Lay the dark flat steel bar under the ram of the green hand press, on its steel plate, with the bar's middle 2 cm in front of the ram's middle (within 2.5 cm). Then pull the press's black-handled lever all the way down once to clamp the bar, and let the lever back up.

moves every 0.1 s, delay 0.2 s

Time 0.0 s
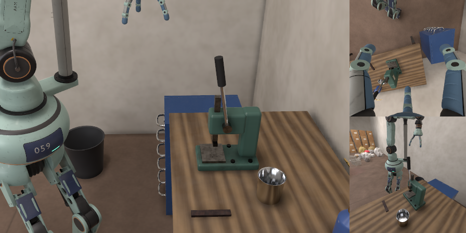C532 R470589560500600500569500573142t500418647i571541647m429541647e393524522

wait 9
R500501499t500501500i499500500m501500500
R503504492500501500500t500512500i490494500m510494500
R506509482500502500500
R511517467500504500500t500511499i491495499m509495499
R514523455500505500500t500507499i491495499m509495499
R516526449500506500500t500506500i490495500m510495500
R517527450500507500500t500505500i490494500m510494500
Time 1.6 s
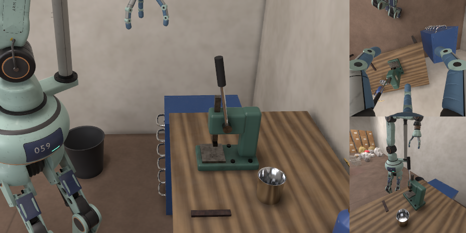C532 R475597547500600500572500569119t500432646i559534647m441534647e393524520

R517529449499507500500t500506500i489494500m511494500
R517529449499507500500t500507500i490494500m510494500
R517530449499507499500t500508500i490494500m510494500
R517530450499507499500t500508500i490494497m510494497
R517532450499507500500t500508500i490494493m510494493
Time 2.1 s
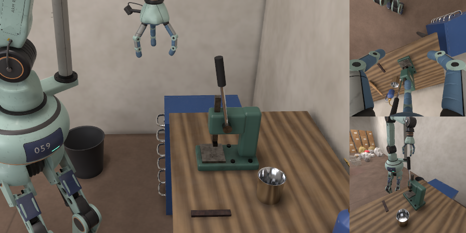C532 R484612519500600501581500559089t500442647i543525647m457525647e401527515

R516532451499507500500t500509500i490494490m510494490
R516533451499508499500t500509500i494497493m506497493
R516534451499508499500t500512494i496498494m504498494
R516535452499508500500t500512490i497498495m503498495
R516536454499508500500t500511488
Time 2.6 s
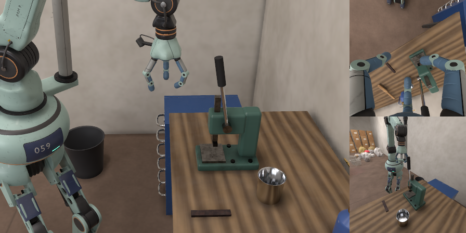C532 R493630492500600500588500547060t500456646i530518637m470518637e415534507

R516538454499508499500t500509495i496498498m504498498
R516538455499509499500t500508500i490494494m510494494
R515539457500509500500t500499502i500500499m500500499
R515542457500509500500t500499496i502501500m498501500
R514544458499510499500t500498496
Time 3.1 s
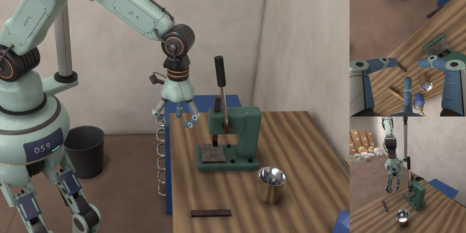C532 R501650467499600501595500533038t500470637i522513630m478513630e429549495

R514544460499510499500t500500496
R512543464499510499500t500500499
R511542468499510500500
R510540473499509500500
R509537477499508499500
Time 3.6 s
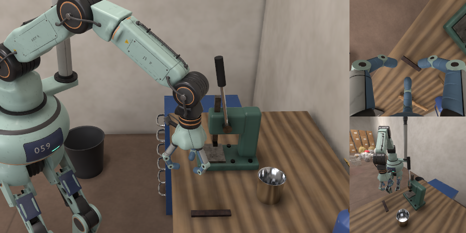C532 R508671448499600501599500516047t500468633i527516632m473516632e441571482

R507530483499507499500
R504522489500505499500
R502512494500503499500
hold
hold
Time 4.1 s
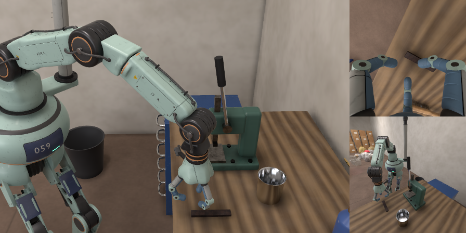C532 R511688438500600501600500503047t500468633i527516632m473516632e445586477

hold
hold
R504508501500501500500
R507517502
R508526503500502500500
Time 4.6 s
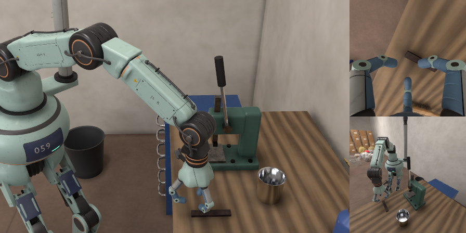C532 R512689438500600500600500503047t500468633i527516632m473516632e445587477

R508528503500503500500
R506524502
R503517500
R501513500
R500511500
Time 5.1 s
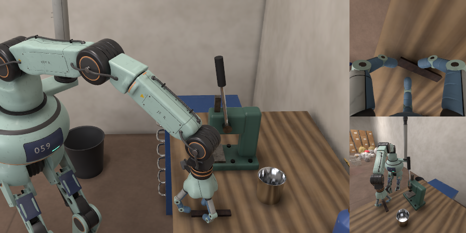C532 R515701439500600500600500500047t500468633i527516632m473516632e448599477

R500508500
Rm499501501
Ri501501502m499501502
hold
hold
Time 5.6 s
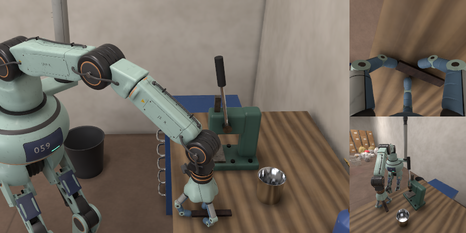C532 R516702439500600500600500500047t500468632i527515632m473515632e449601477

Rt500500502m498501503
R500506500
R500505500i501501503
Rt500505501i497499502m503499502
R500505500i496498501m504498501
Rt500501500
Rt500497500i495498500m504498500
Ri496498500m504498500
Ri496498501m504498501
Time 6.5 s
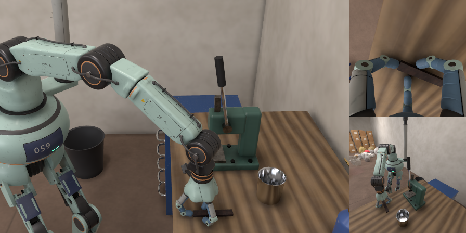C532 R516702439501600500600499500039t500470632i523513632m477513632e448600477

Ri496498501m504498501
Ri496498501m504498501
Ri496498501m504498501
Ri500500501m504498501
Rm504498501
